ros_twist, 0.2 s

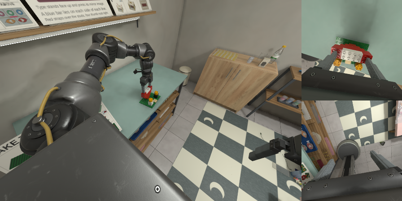R 342 -157 350, 1 0 -100, 0 -100 0, 110. L 566 489 118, 0 0 -100, 98 19 0, 87. Base. Head 40 47. Camera 106 70 644, 53 43 -73, 64 -77 1

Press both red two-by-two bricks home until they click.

right_twist: {linear: {x: 0.002, y: 0.002, z: 0.000}, angular: {x: 0.00, y: 0.00, z: 0.00}}
right_gripper: {position: 0.110}
left_twist: {linear: {x: -0.002, y: -0.012, z: 0.088}, angular: {x: -0.02, y: -0.06, z: 0.00}}
left_gripper: {position: 0.086}
cmd_vel: {linear: {x: 0.000, y: 0.000}, angular: {z: 0.00}}
head: {pan: 0.00, tilt: 0.00}
